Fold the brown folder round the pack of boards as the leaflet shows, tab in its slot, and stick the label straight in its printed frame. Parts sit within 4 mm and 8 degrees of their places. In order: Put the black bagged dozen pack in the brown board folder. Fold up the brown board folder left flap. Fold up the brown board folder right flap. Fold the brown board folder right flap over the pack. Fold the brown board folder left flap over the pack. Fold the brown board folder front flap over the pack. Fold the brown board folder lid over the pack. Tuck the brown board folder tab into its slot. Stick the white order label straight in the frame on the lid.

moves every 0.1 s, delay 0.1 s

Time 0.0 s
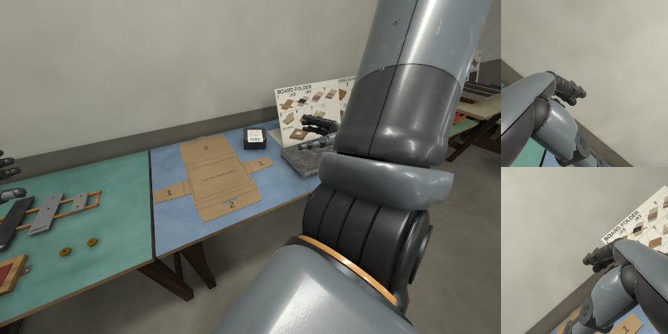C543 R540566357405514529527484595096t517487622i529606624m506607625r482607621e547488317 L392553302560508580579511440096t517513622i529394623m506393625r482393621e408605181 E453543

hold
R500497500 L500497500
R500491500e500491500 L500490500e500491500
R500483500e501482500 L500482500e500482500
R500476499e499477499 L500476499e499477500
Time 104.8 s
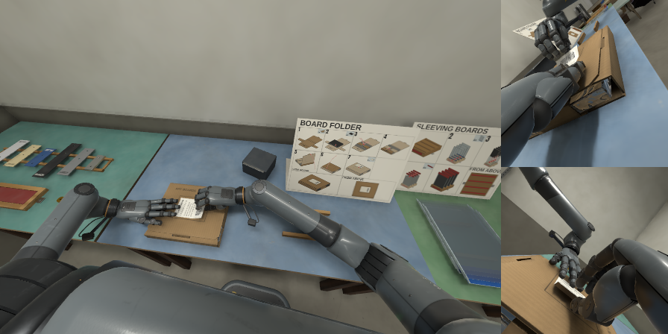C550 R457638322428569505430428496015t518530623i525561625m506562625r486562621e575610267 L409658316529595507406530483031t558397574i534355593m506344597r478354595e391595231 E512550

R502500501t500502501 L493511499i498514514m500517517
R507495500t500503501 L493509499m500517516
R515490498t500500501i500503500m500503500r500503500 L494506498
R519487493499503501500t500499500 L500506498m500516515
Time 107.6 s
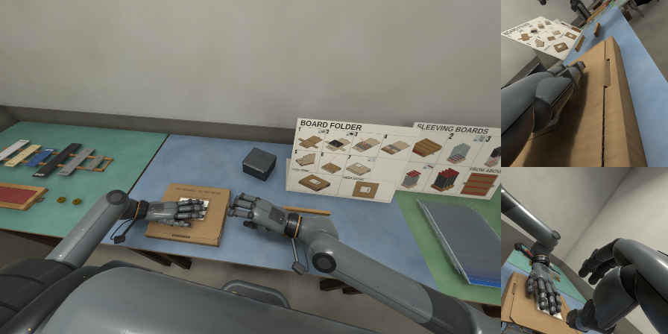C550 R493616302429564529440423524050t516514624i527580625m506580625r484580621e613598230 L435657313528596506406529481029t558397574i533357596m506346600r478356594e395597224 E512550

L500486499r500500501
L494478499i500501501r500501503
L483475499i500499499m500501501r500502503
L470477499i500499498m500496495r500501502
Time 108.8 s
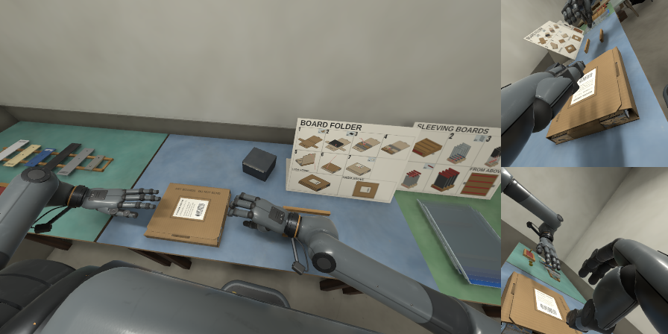C550 R493616302429564529440423524050t516514624i527580625m506580625r484580621e613598230 L397634313524597505405524482028t558397574i533358596m506348601r478355597e386586226 E512550

L484494500
hold
hold
hold
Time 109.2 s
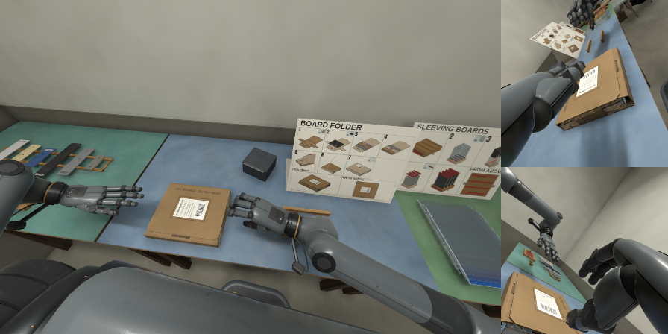C550 R493616302429564529440423524050t516514624i527580625m506580625r484580621e613598230 L388631313524597505405524482028t558397574i533358596m506348601r478355597e385584228 E512550

hold
hold
hold
hold
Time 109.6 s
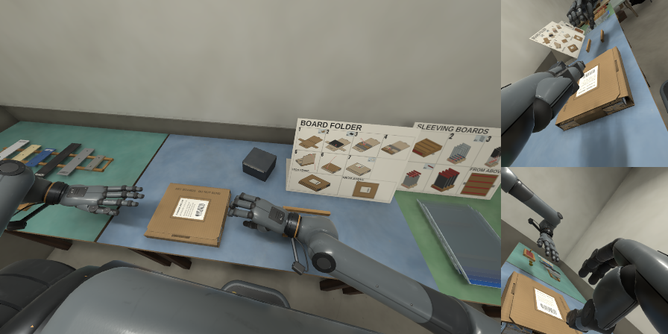C550 R493616302429564529440423524050t516514624i527580625m506580625r484580621e613598230 L388631313524597504405524482028t558397574i533357596m506348601r478355597e385584228 E512550

hold
hold
hold
hold
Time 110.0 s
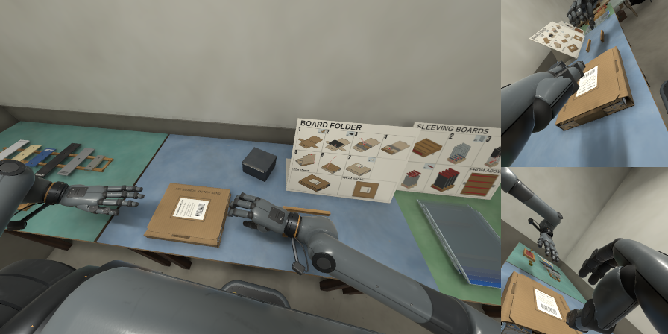C550 R493616302429564529440423524050t516514624i527580625m506580625r484580621e613598230 L388631313524597504405524482028t558397574i533357596m506348601r478355597e384584228 E512550

done
